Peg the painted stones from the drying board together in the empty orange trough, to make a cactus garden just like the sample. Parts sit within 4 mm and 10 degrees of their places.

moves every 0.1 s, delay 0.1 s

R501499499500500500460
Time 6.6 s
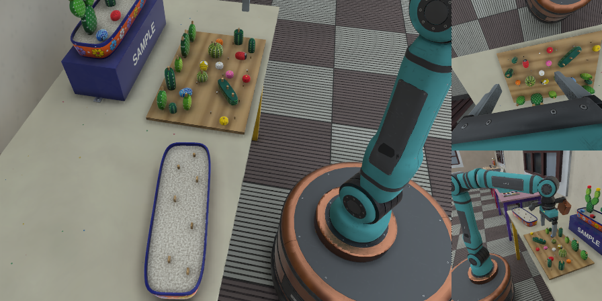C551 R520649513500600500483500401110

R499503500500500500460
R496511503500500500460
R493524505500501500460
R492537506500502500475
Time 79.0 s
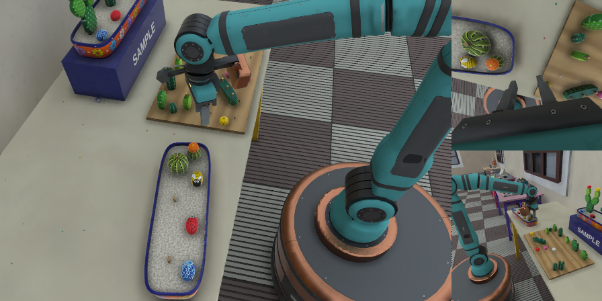C551 R490678425499600499466501594041

R516507561
R516507562
R516507561
R516507562
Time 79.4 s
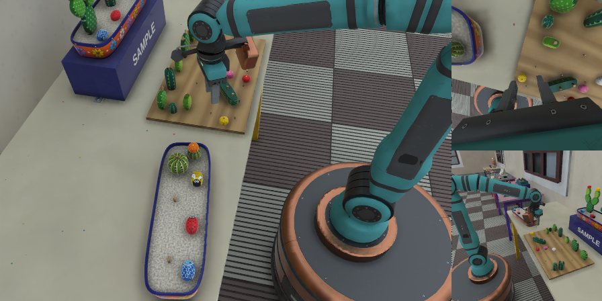C551 R496681448499600499467501594041

R516507561
R516507561
R515510561
R515513559
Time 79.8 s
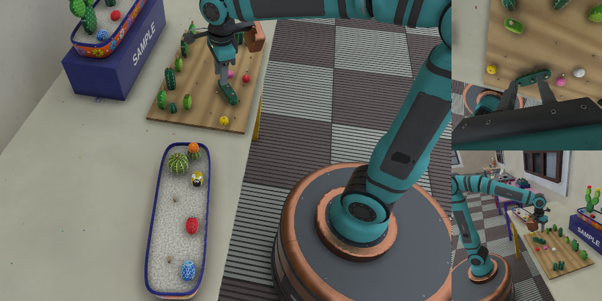C551 R501684470499600499467501594041

R514519553
R512523544
R508524529
R504521516
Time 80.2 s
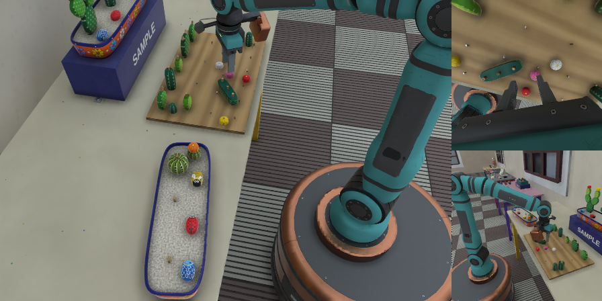C551 R506691489499600499467501594041

R502515505
R501509501
hold
hold
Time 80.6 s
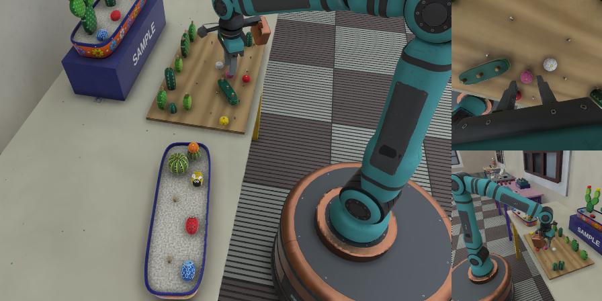C551 R507697491499600500467500594041

hold
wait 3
R500499498
hold
hold
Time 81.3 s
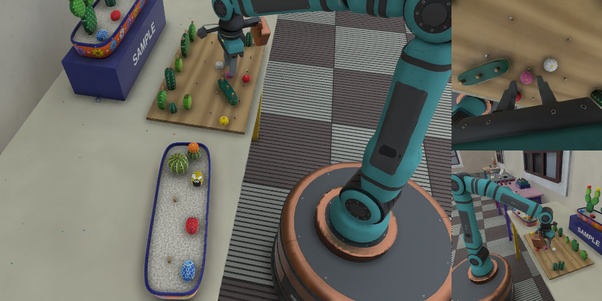C551 R506697491499600500467500594041

R501498499
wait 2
R501507499500501500500
R501514500
R500516500
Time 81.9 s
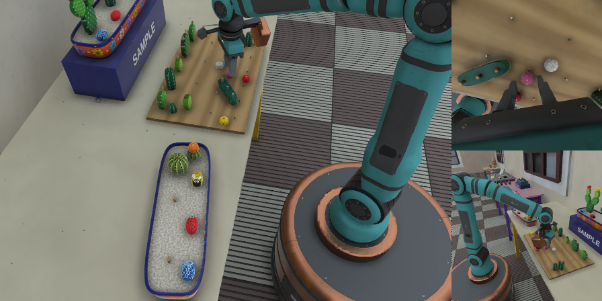C551 R507699491499600500468500595041

R500511499
R501505498
hold
hold
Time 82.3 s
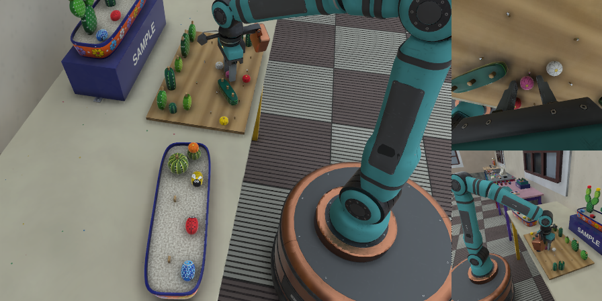C551 R507703491500600500468500595041

hold
R500499500500500500460
hold
hold
R501499499
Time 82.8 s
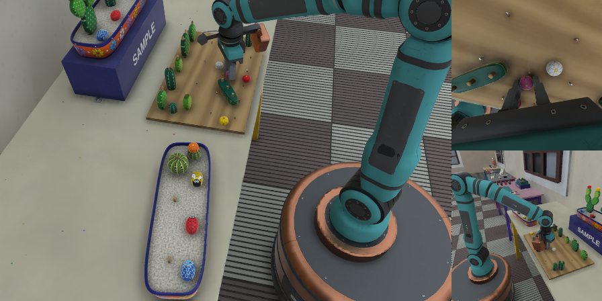C551 R506703491500600500468500595026

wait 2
R501490499
R500479498
R498467491500497500500
R495461481500492500500
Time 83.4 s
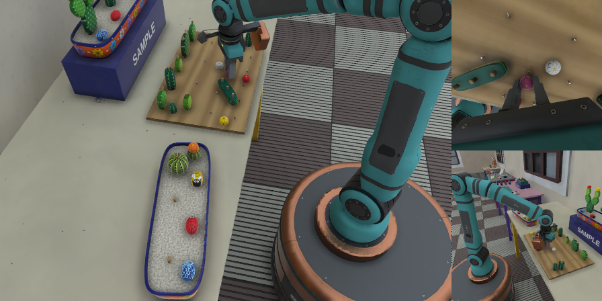C551 R506698491500600500468500595025

R490462466500487500500
R486468454500484500500
R484476445500481500500
R483482441500479500500
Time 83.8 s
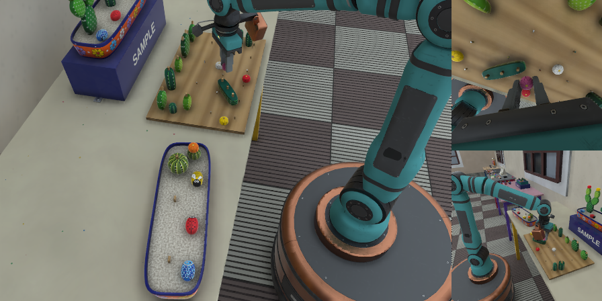C551 R503687481500600500455500589025

R482486440499476500500
R482489439499475500500
R482490440499473500500
R482489439499473501500
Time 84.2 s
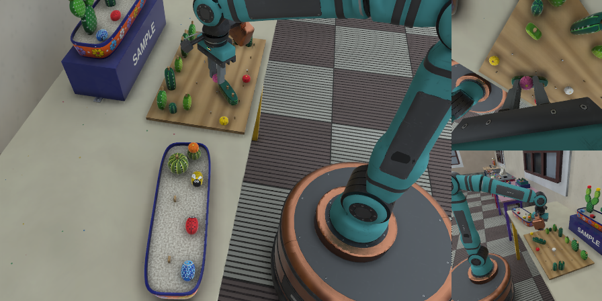C551 R495681457501600500429500570025

R482489439499472501500
R482489439499472500500
R482490440499472500500
R482490440499473500500
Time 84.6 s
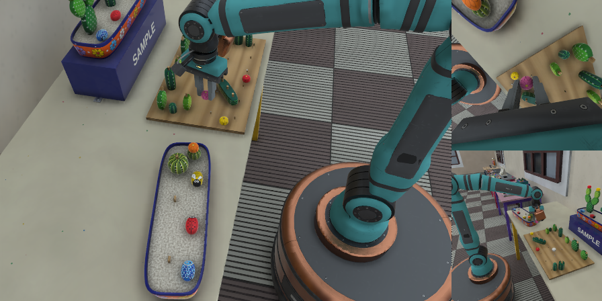C551 R489677435501600501409500541025

R482490440499474501500
R482489439499475501500
R482490439499477500500
R482491440499479500500
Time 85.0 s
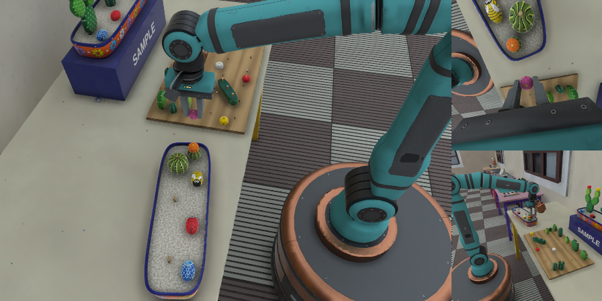C551 R482674413500600501400500509025

R483497444499482500500
R485503451499486500500
R490510465499491500500
R494515480499494500500
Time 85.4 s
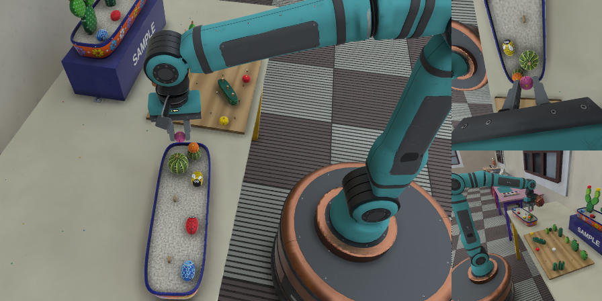C551 R476673393501600501401501488025

R498513492
R500508498
hold
R501500501
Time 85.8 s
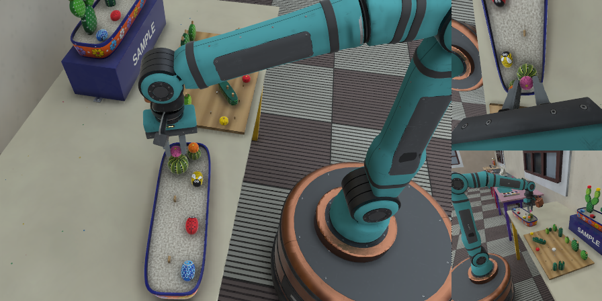C551 R474678390501600500401501484025

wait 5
R501499501
hold
hold
hold
R501501501500500501500
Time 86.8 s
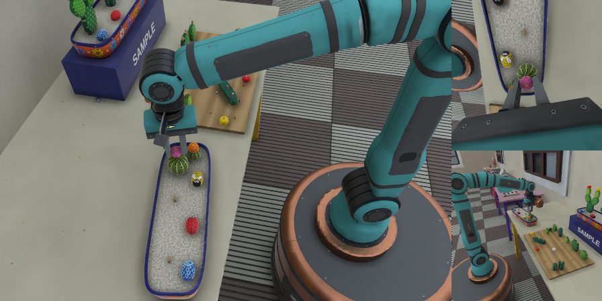C551 R474678390501600500401501484025

R501504502
R501507501501500501500
R501508501
R501509500
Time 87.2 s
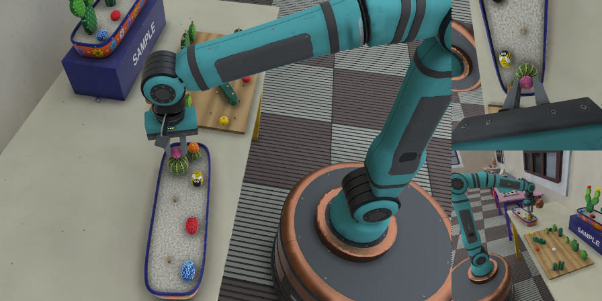C551 R474680391500600501401500484025

R501508500
R501507500
R501505500
R501501501
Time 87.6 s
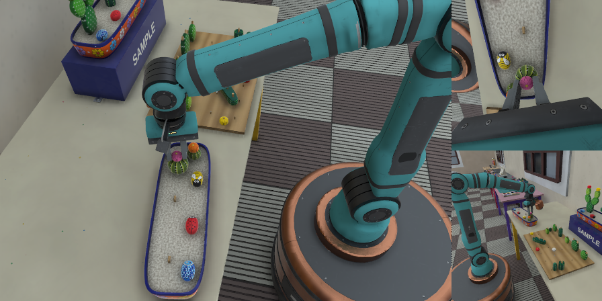C551 R474683391499600501401500484025

R501500501
hold
hold
R501500500500500500522
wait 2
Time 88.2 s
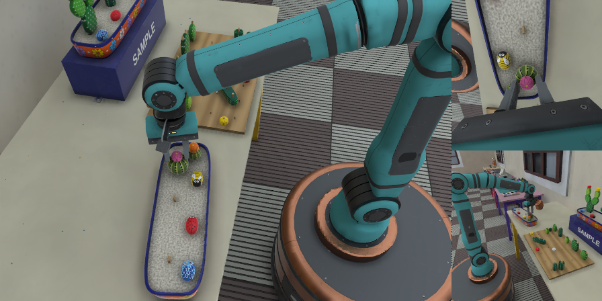C551 R474683391500600501401500484047

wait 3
R501489501
R501480502
R503473510500498501500
R506474521500495500500
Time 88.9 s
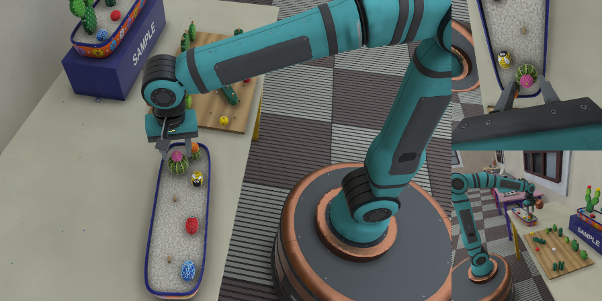C551 R474679391500600501401500484047

R511480537500492500500
R514488550500490500500
R517496558500488500500
R517500560500486500500
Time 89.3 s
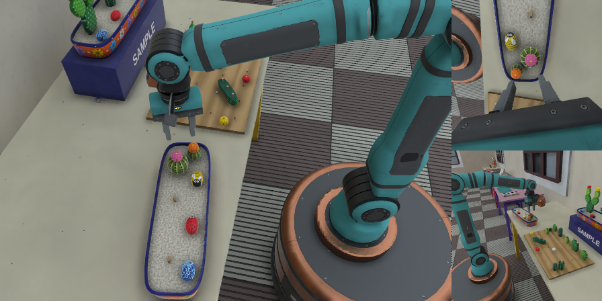C551 R477673402499600500403500476047

R517501561500485500500
R517502561500484500500
R517502561501483500500
R517502561501481500500
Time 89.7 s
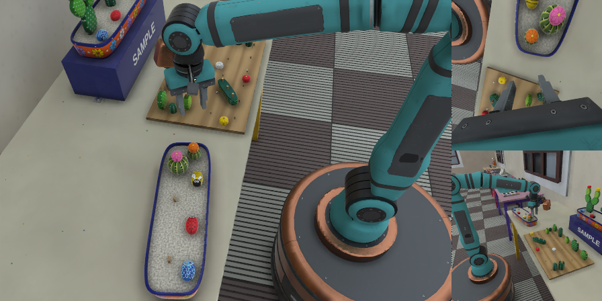C551 R484673427499600499410499456047

R517502561501480500500
R517502561501480500500
R517502561501480500500
R516502561501479500500
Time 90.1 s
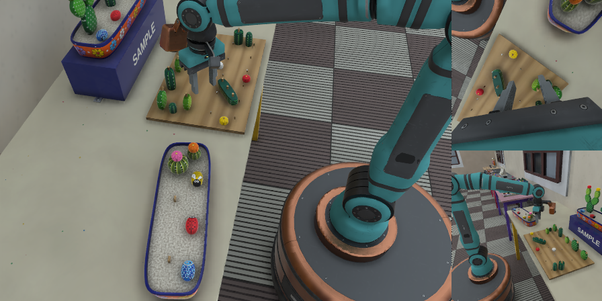C551 R490674449499600499424499435047

R516502561501479500500
R517502561501479500500
R517502561501479500500
R517502561500479500500
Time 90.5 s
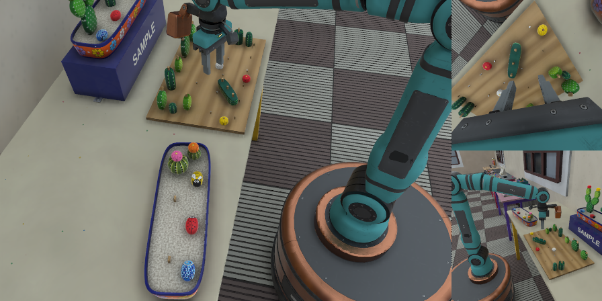C551 R496675472499600499444499417047

R516502561500480500500
R517502561501480500500
R517502560501481500500
R517502560501482500500
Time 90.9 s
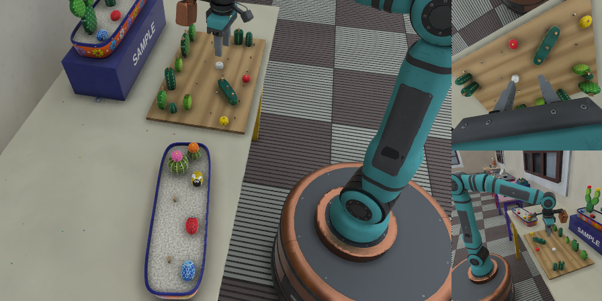C551 R502676494499600499467499406047

R516502560501483500500
R517502560501484500500
R517503559501485499500
R516505558501486499500
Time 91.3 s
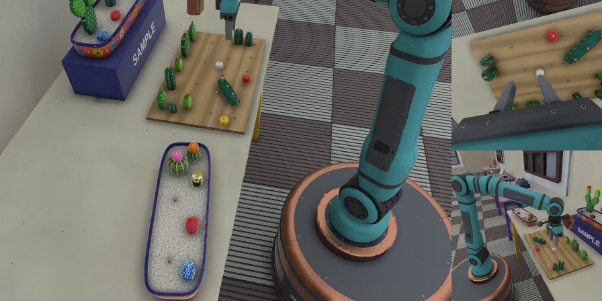C551 R508677516499600499488499401047

R515511553501488500500
R513516545500491500500
R509519530500494500500
R505518516501496500500
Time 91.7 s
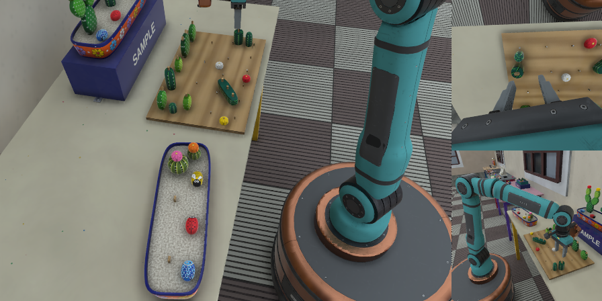C551 R514682535499600499502499400047

R502513505
R502507500
hold
R500500499
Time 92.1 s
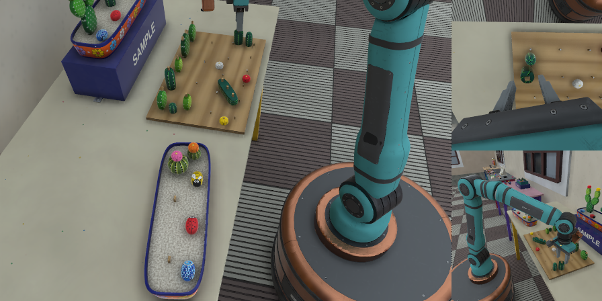C551 R514687538499600499505500400047

hold
hold
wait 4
R501498498
hold
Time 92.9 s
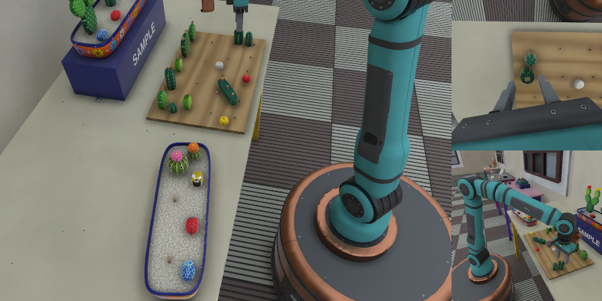C551 R514687538499600500505500400047

hold
hold
R500510499500499499500
R500521498
R500529498
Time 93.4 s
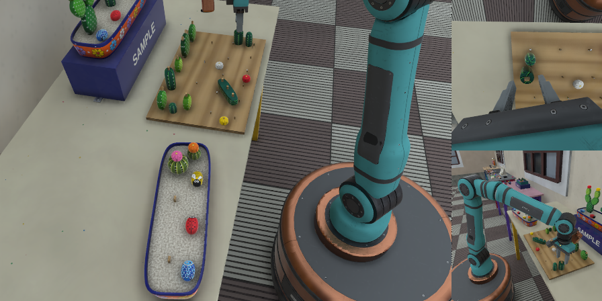C551 R514689538500600500505500400047

R500528498
R501521499
R501513499
R501505499
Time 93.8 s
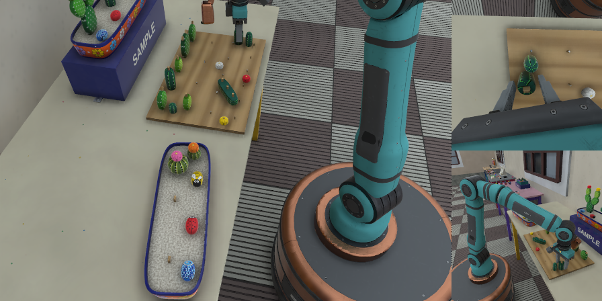C551 R514699538501600499506499400047

hold
hold
hold
R501498499500499500460
R501499499500499500460
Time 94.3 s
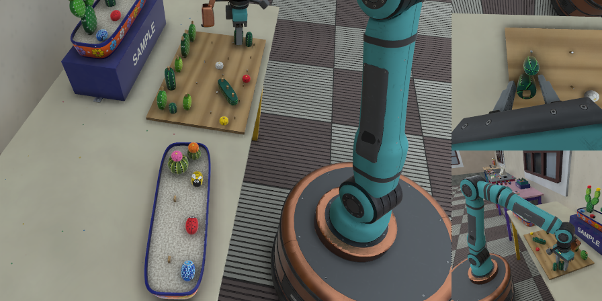C551 R514700538500600499506499400047

R501499499500500500460
R500499499500500500490
R500499499500500500490
R500499499500500500490
hold
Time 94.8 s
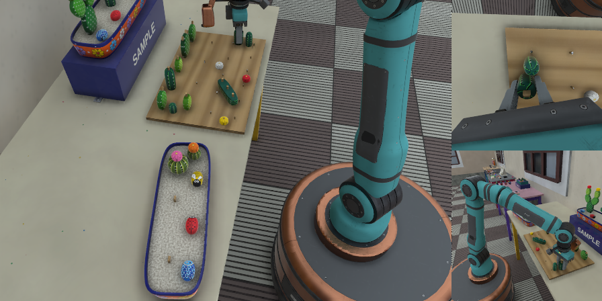C551 R514700538501600499506499400033

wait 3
R501489499
R500478498
R499464491
R497458480
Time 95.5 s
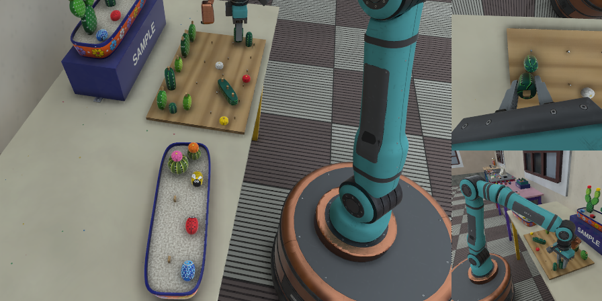C551 R514694537501600499506499400033

R493460464
R490467451500499500500
R488476442
R487483439500499501500
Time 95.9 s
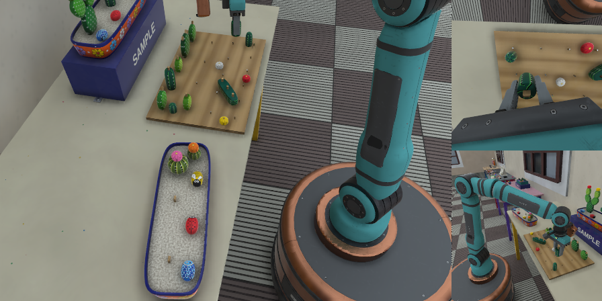C551 R510682521501600500507500400033

R487489437
R486491436500499501500
R486492436
R486493436499499500500
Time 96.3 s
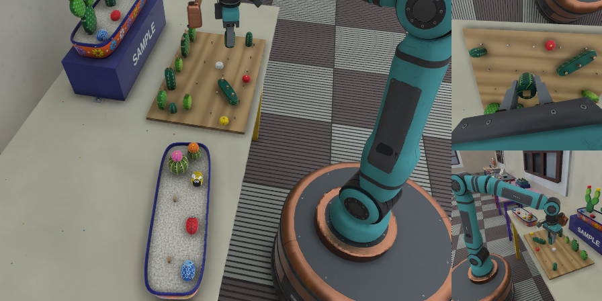C551 R505678499500600501508501400033

R487493436499499500500
R487494436499498500500
R487493436
R486494437
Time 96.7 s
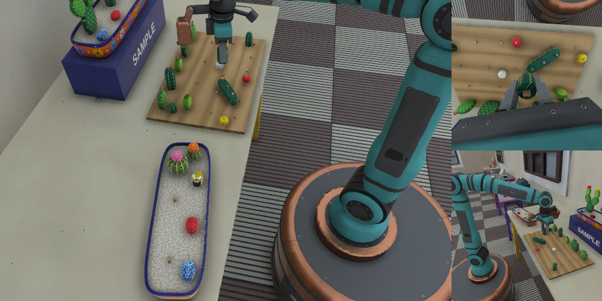C551 R500676476500600500510500400033

R486493437499499500500
R486494436
R486493436500498500500
R486493436
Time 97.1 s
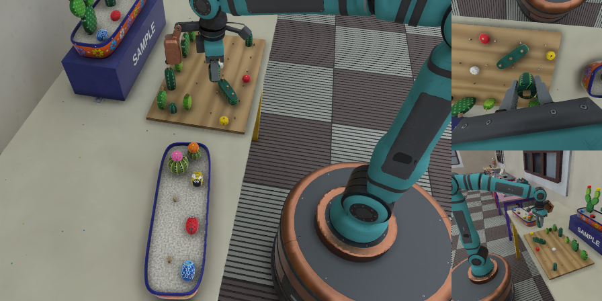C551 R494674453501600500511500401033

R486493437499499501500
R486493437499499501500
R486494437
R486494436499499500500
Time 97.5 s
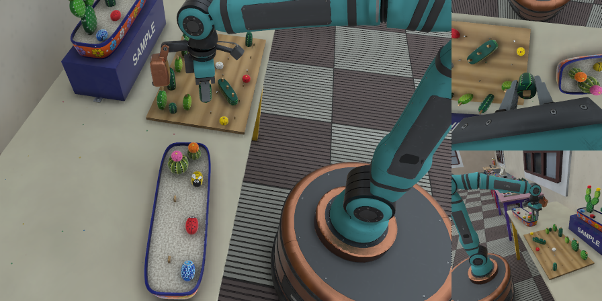C551 R489672430500600501513501401033

R486494436499499500500
R486494436
R486495437499499500500
R486496437499498500500
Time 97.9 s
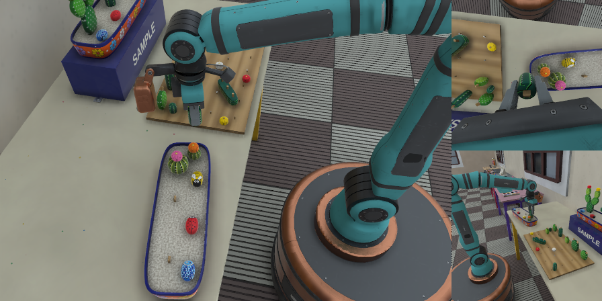C551 R484670407500600501514500401033

R486498437
R486501436
R486507437
R486514440499499500500
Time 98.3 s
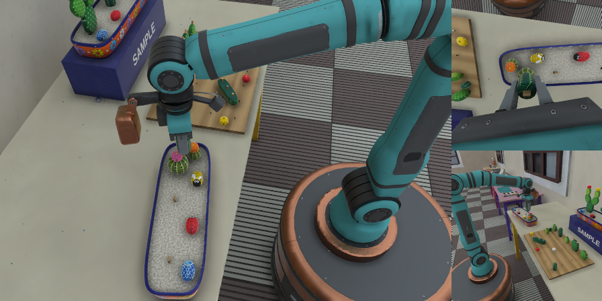C551 R478671384500600500515500401033

R488523448
R491530459
R495531474
R498526487
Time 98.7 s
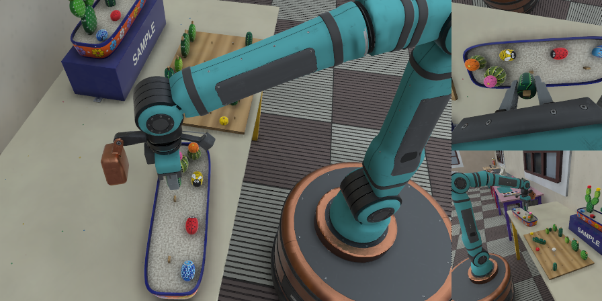C551 R475679369501600500516500401033

R499516497
R500508500
R501503501
hold
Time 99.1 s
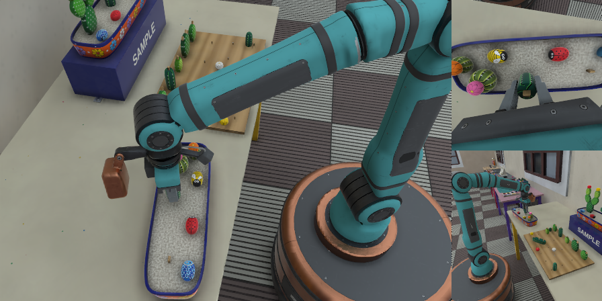C551 R474686367501600500516499401033

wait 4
R501499502
hold
hold
hold
